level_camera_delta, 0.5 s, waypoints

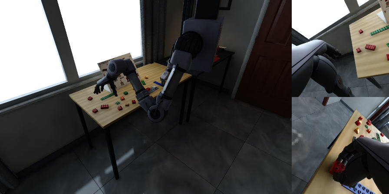R 186 762 1365, 0 100 0, -71 0 -71, 25, tips 14 28 124, 22 68 125, 5 68 125, -11 40 59, -27 38 54. L -242 501 813, 0 100 0, 90 0 -43, 96, tips 15 12 123, 26 -105 124, 5 -106 125, -16 -106 122, -40 -102 103. Base. Camera 789, -1 55 83, 100 1 0

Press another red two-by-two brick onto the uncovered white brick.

R420460485500501501485t506542479i498475491m500477489r500501497l500501497 L500501500 B500500500
